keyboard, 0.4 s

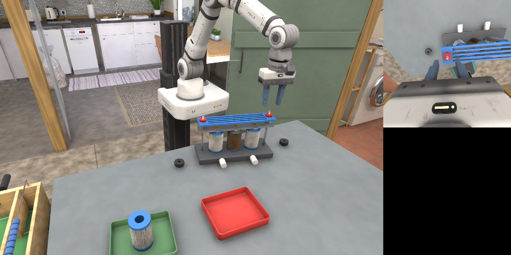R 289 364 795, 0 100 0, -99 0 -16, 41. Camera 583, 0 51 86, 100 0 0

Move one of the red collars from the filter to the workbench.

> f2
